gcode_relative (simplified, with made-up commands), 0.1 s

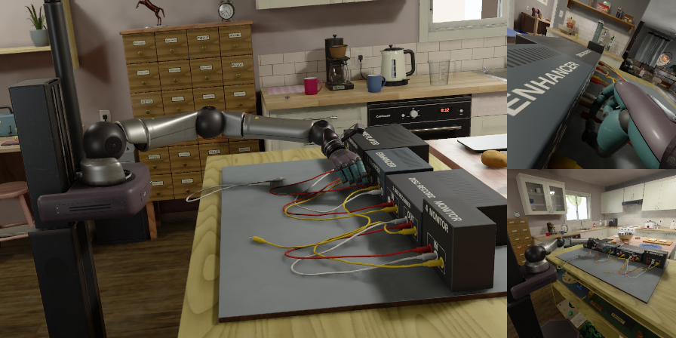R 760 -52 42, 34 -40 -85, -1 -91 42, 1, tips 18 35 106, 19 56 108, 7 45 63, -10 43 56, -22 42 51. Base. Camera 419 -1499 547, 3 96 -28, 100 -5 -8

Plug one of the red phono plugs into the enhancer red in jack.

G91 G1 X0.0 Y0.0 Z0.0 A0.0 B0.0 C0.0 S0.0
